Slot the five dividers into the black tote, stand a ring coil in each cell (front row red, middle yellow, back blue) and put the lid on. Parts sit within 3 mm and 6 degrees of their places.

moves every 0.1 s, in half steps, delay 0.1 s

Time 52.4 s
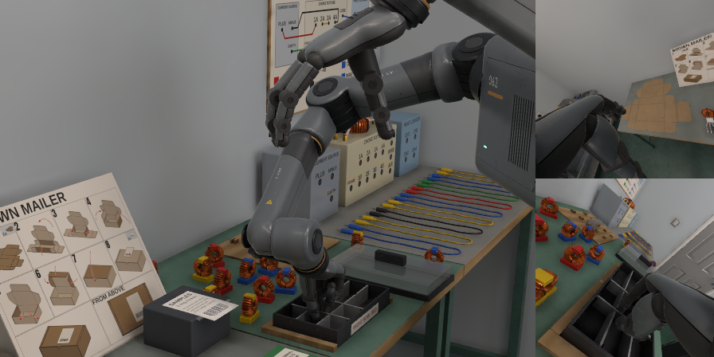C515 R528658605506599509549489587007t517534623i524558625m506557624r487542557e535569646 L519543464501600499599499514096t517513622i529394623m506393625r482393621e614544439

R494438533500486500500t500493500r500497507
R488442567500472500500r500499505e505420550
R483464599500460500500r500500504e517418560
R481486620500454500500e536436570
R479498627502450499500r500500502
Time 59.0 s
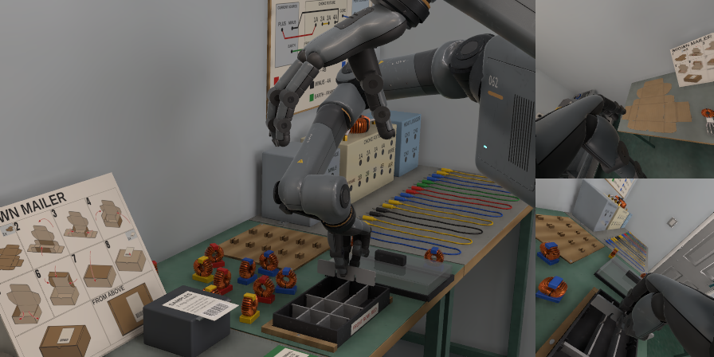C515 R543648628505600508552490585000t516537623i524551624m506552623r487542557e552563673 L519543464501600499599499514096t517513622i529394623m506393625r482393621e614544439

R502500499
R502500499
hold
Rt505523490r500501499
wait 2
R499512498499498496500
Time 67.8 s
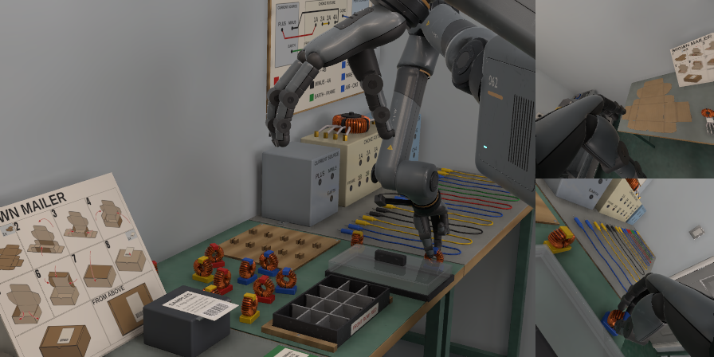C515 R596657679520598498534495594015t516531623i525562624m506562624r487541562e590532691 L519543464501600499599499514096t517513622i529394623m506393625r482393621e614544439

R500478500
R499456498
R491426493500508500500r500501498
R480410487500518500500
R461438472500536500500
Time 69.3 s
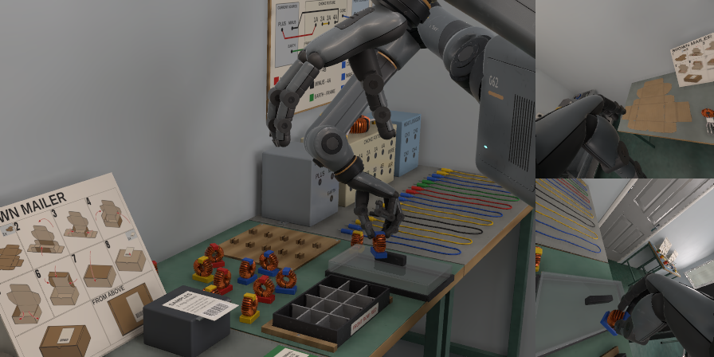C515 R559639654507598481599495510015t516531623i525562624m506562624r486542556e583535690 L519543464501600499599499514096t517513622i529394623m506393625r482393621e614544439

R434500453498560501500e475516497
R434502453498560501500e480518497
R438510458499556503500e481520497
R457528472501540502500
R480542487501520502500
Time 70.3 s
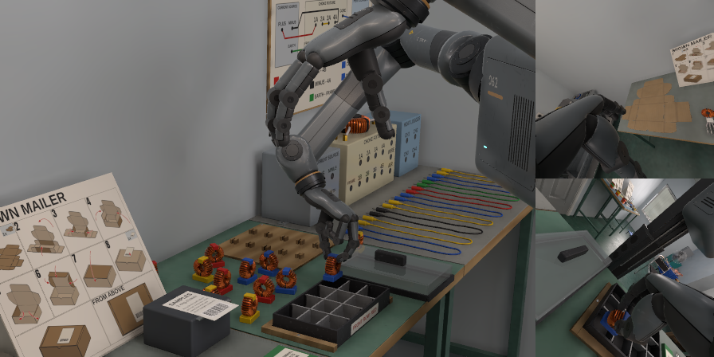C515 R539646641495598480587495452015t516531623i525562624m506562624r486542556e576543689 L519543464501600499599499514096t517513622i529394623m506393625r482393621e614544439

R500502500
R502508499
R504518500499500498500
R503534501
R501544502
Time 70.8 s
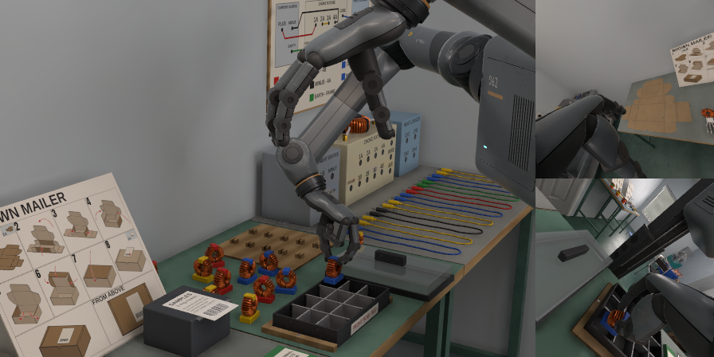C515 R540649641496598480587494452015t516531623i525562624m506562624r486542556e574546688 L519543464501600499599499514096t517513622i529394623m506393625r482393621e614544439

R500536500
R500520500
R502508499
hold
hold
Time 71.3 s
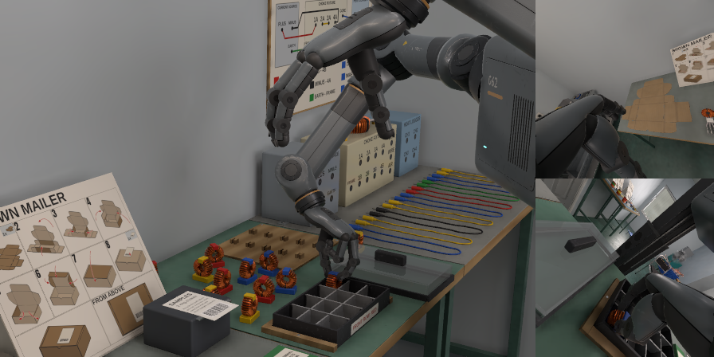C515 R540656641495598480587494452015t516531623i525562624m506562624r486542556e572550688 L519543464501600499599499514096t517513622i529394623m506393625r482393621e614544439

hold
R498502501t503519494i499490497m500492497
Rt501507498i500497499m500497499
Rt500499500i500501500m500501500
R500500500t500499500i500501500m500501500
R500498500t500498500i500502500m500502500
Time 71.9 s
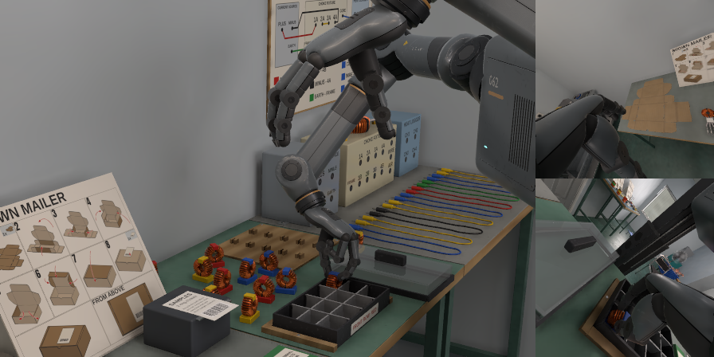C515 R540656641495598480587494452019t516529623i525564625m506564624r486542556e572550688 L519543464501600499599499514096t517513622i529394623m506393625r482393621e614544439

R500494500t500498500i500502500m500502500
R500492500t500496500i500504500m500504500
R500486500r500500501
R500466500r500499505
R502446506
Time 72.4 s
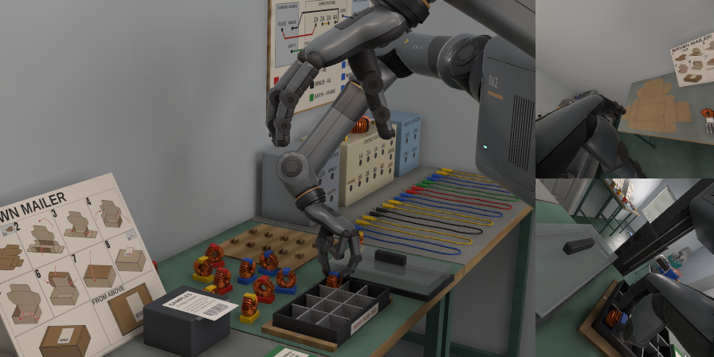C515 R540652641495598480587494452027t516525623i525568625m506568624r487542558e574547688 L519543464501600499599499514096t517513622i529394623m506393625r482393621e614544439

R511452539504500499500i500501500m500501500r500499505
R522470577506498498500t501500500r500499505
R528488603507496495500r500499505
R530500613509496494500
R529504617510498494500r500500502
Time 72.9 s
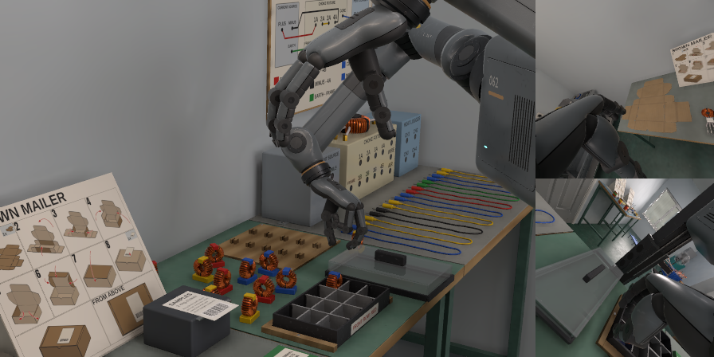C515 R545645662498599485588495453028t517525623i526569625m506569624r487540566e582538690 L519543464501600499599499514096t517513622i529394623m506393625r482393621e614544439

R531504617511498496500
R530504615509496496500
R531504617511496496500
R530504615511496496500
R527508607509496496500
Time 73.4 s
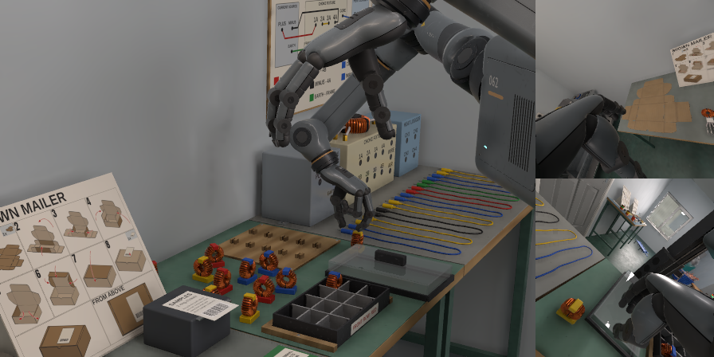C515 R554646694502600494589495455028t517525623i526569625m506569624r487540566e585536691 L519543464501600499599499514096t517513622i529394623m506393625r482393621e614544439

R522518577507498495500
R511528545506498498500
R505520517
R501506504
hold
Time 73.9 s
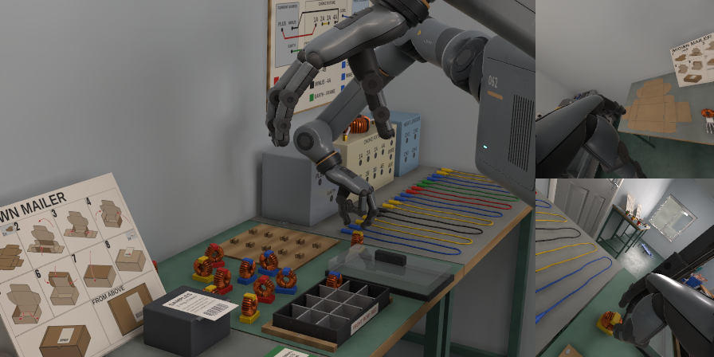C515 R557650706504600498590495457028t517525623i526569625m506569624r487540566e584541691 L519543464501600499599499514096t517513622i529394623m506393625r482393621e614544439

hold
R504520500500496500500t500502500i500497500m500498500
R508536503500494500500t500504500i500495500m500495500
R507532502500496500500
R503518501t500503500i500495500m500495500e490506497
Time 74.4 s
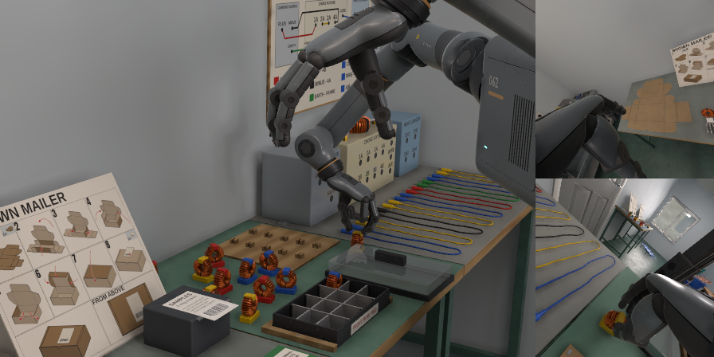C515 R558656707504600498591495459021t517528623i525565625m506565625r487540566e582544691 L519543464501600499599499514096t517513622i529394623m506393625r482393621e614544439

R500508500t500503500i500495500m500495500
Rt500500501i500499500m500495500
Rt500504499i500498499m500498499
Rt501515496i500494498m500495497r500500498
Rt502524491i499489496m500491495r500500497
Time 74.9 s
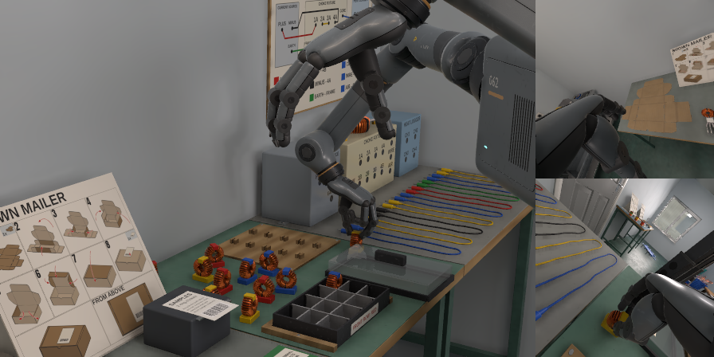C515 R558657707504600498591495459017t517529623i525563625m506562624r487540566e581544691 L519543464501600499599499514096t517513622i529394623m506393625r482393621e614544439

Rt503524491i499488496m500490495
Rt503524491i499486495m500488495r500500497
R502496499r500500497
R502480499
R499456498r500500497
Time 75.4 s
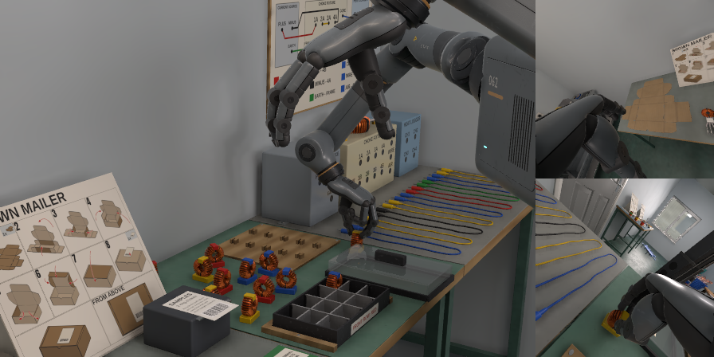C515 R558655707504600498591495459015t517531623i525562624m506562624r487540561e582543691 L519543464501600499599499514096t517513622i529394623m506393625r482393621e614544439

R496426489
R493410471
R484436433499502498500r500501498
R475474398499504498500
R466496382
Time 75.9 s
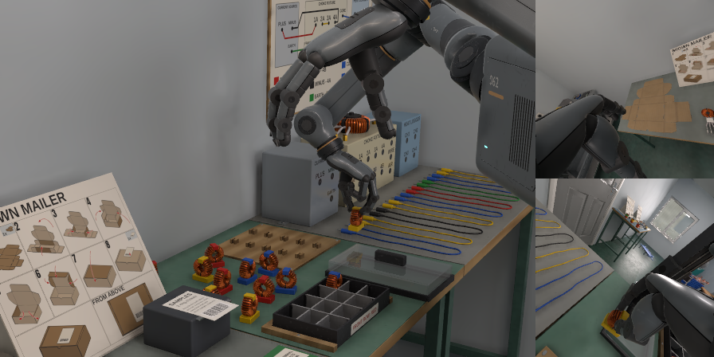C515 R555639693504600498591496458015t517531623i525562624m506562624r487541558e587532690 L519543464501600499599500514096t517513622i529394623m506393625r482393621e614544439

R465500380499504498500r500501498
R467500380
R470500381498504501500
R469500379498504501500
R469500379498504501500
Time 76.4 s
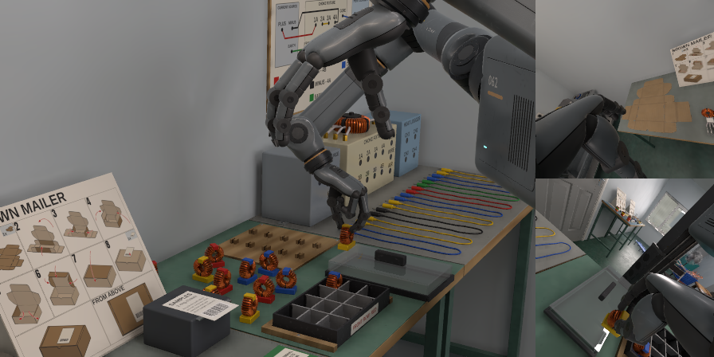C515 R546639660505600499590495456015t517531623i525562624m506562624r486542556e581537690 L519543464501600499599499514096t517513622i529394623m506393625r482393621e614544439

R467500380498504501500e450532488
R468500381498504501500e447534485
R468498381498504501500
R470500381497504499500
R471504383498504501500
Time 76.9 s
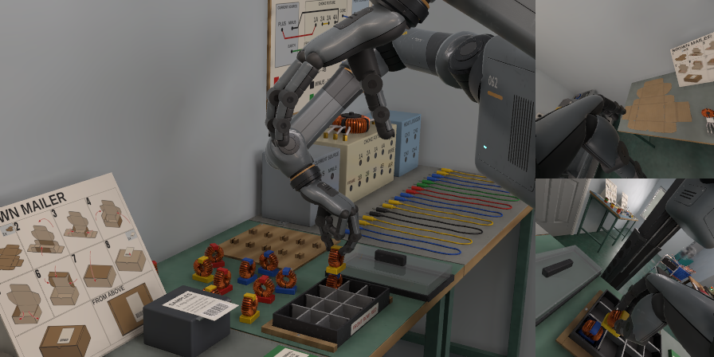C515 R538639627505600498588495453015t517531623i525562624m506562624r486542556e566548685 L519543464501600499599499514096t517513622i529394623m506393625r482393621e614544439

R472512391
R482528428500502500500
R491538467
R498528490
hold
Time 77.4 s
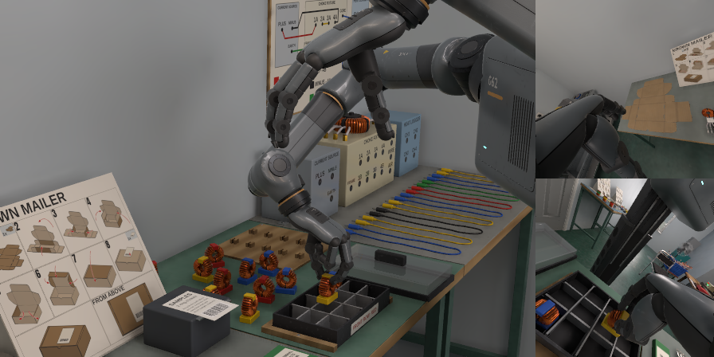C515 R533646610505600498587495451015t517531623i525562624m506562624r486542556e555558677 L519543464501600499599499514096t517513622i529394623m506393625r482393621e614544439

hold
hold
R499506503498500501500
R500516504497500499500
R501532502
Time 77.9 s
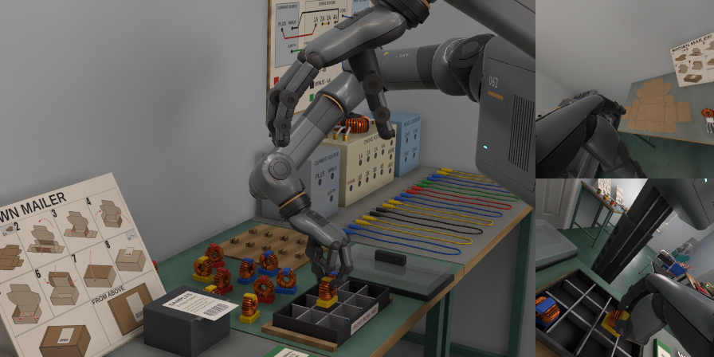C515 R534648610505600497587494451015t517531623i525562624m506562624r486542556e556559677 L519543464501600499599499514096t517513622i529394623m506393625r482393621e614544439

R501544502
R500536500
R500522500
R500510500
hold
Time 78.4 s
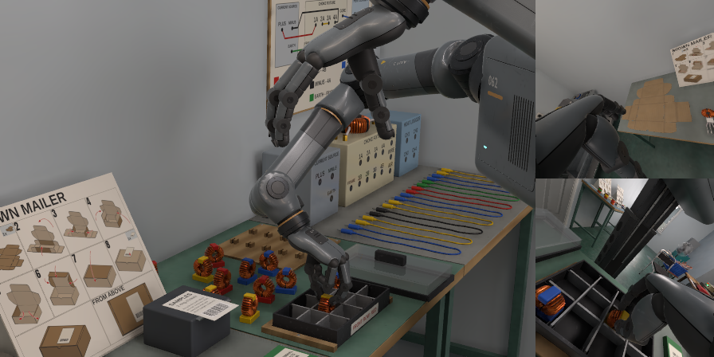C515 R534655610505600497587494451015t517531623i525562624m506562624r486542556e555563675 L519543464501600499599499514096t517513622i529394623m506393625r482393621e614544439

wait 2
R500502500t503518494i499490497m500491496
Rt501506499i500496499m500497499
Rt500499500i500501500m500501500
R500500500t500499500i500501500
R500498500t500499500i500502500m500502500
R500494500t500498500i500502500m500502500
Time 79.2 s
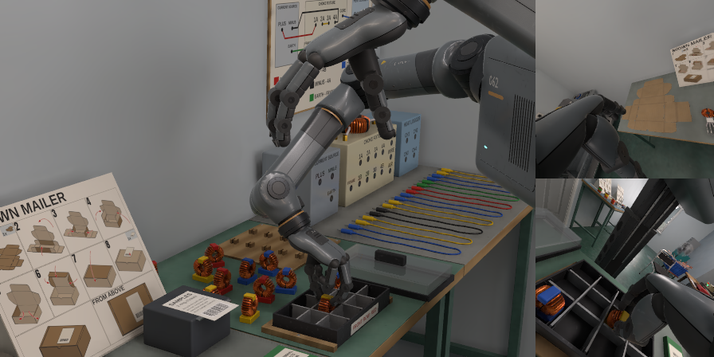C515 R534655610505600497587494451019t517528623i525564625m506564625r486542556e555563676 L519543464501600499599499514096t517513622i529394623m506393625r482393621e614544439

R500492500t500496500i500505500m500505500r500499502
R500486500t500496500r500499505
R500464500t500498500r500500506
R494446502500502500500r500499506
R470452516499520498500r500499505
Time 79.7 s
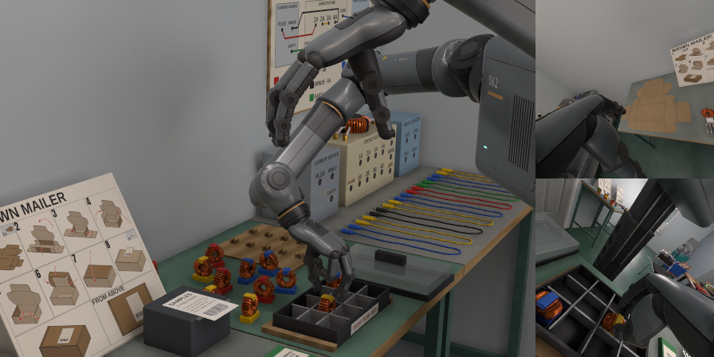C515 R533648611505600497587494451028t517525623i526569625m506569625r487541562e556559677 L519543464501600499599499514096t517513622i529394623m506393625r482393621e614544439

R439468531497540499500r500499504
R420486542498552501500e513484512
R413500545498558501500
R411504546498562501500r500500501
R411504546498562501500
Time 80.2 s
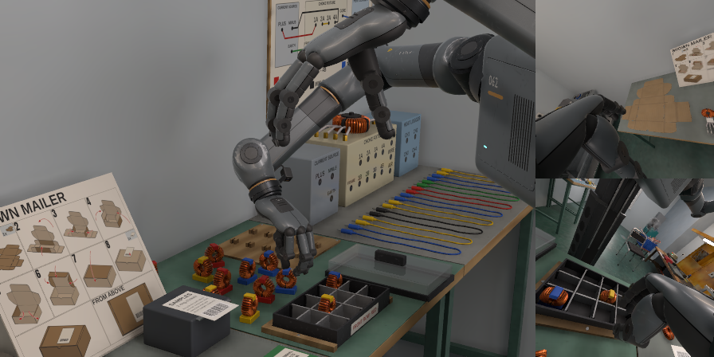C515 R512644621503600493554493416028t517525623i526569625m506569625r487540566e559556680 L519543464501600499599499514096t517513622i529394623m506393625r482393621e614544438

R411504546498560501500
R412504544498560501500
R412504544499560503500
R410502544499560503500
R413504545500562500500
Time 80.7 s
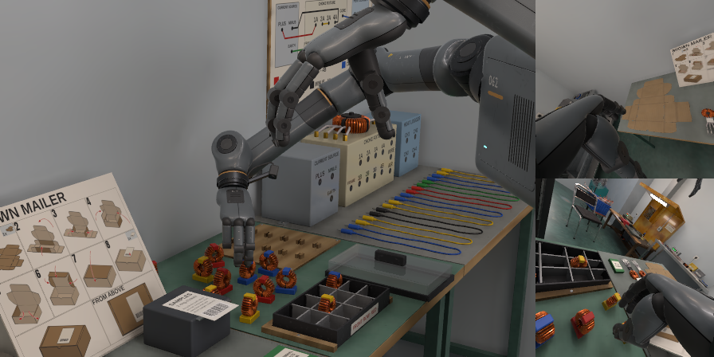C515 R487645633499600491499491400028t517525623i526569625m506569625r487540567e559560679 L519543464501600499599499514096t517513622i529394623m506393625r482393621e614544439

R412504544500562500500
R412504544499560503500
R412504544499560503500
R412504544499562503500
R409504542499562503500
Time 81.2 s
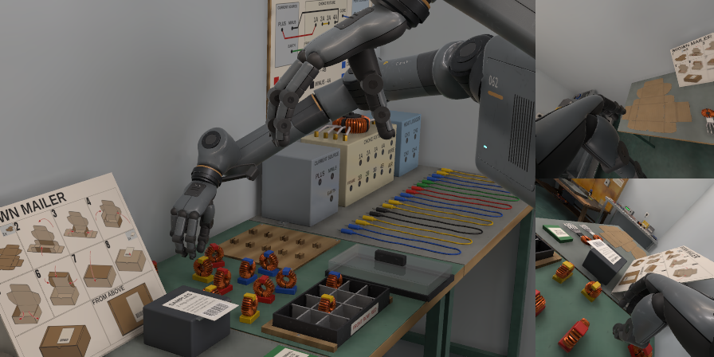C515 R462646645495600492444490417028t517525623i526569625m506569625r487540567e555565675 L519543464501600499599499514096t517513622i529394623m506393625r482393621e614544439

R411504542501560502500
R416504538501556502500
R438516529501542502500
R462528517501528502500
R483522507
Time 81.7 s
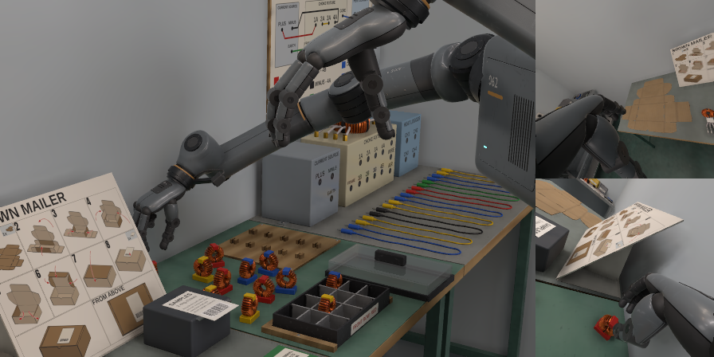C515 R443649654492600494414490449028t517525623i526569625m506569625r487540567e547571665 L519543464501600499599499514096t517513622i529394623m506393625r482393621e614544439

R496508500
hold
hold
R505520491500504500500t500502500i500497500m500497500
R511538485500508500500t500504500i500495500m500495500
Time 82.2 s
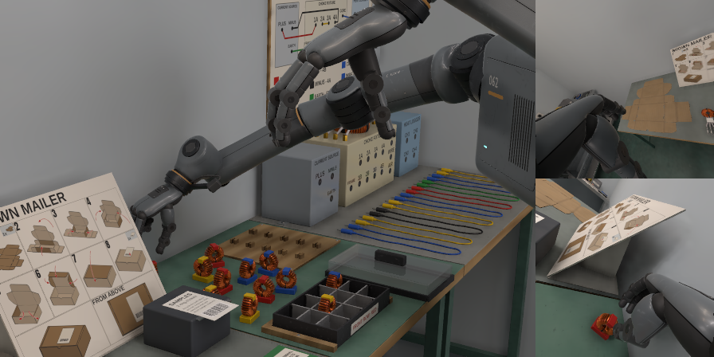C515 R443652654491599495413490451027t517525623i525569625m506569625r487540567e547573664 L519543464501600499599499514096t517513622i529394623m506393625r482393621e614544439

R508536488i500495500m500495500
R503520497t500504500i499495500m500495500
R500508500t500503500i499495500m500499500
Rt500498500i500497500m500501500
Rt501508498i500496498m500496498r500500499
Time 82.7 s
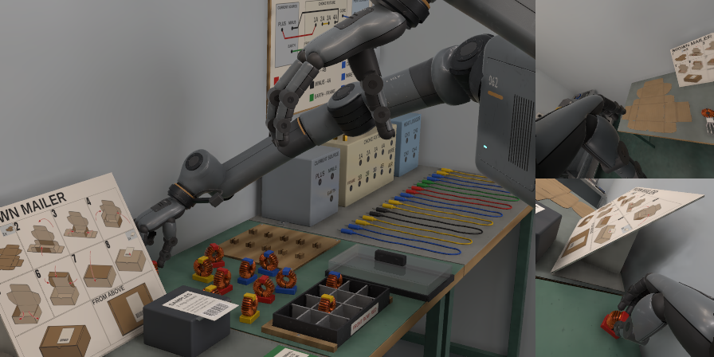C515 R444657652491599495412490453019t517528624i525563625m506564625r487540567e547575663 L519543464501600499599499514096t517513622i529394623m506393625r482393621e614544439

Rt502518494i499492496m500491496r500500497
Rt503526491i499488496m500487495
Ri499488496r500500497
Rt502523492r500500497
R500498500r500500497
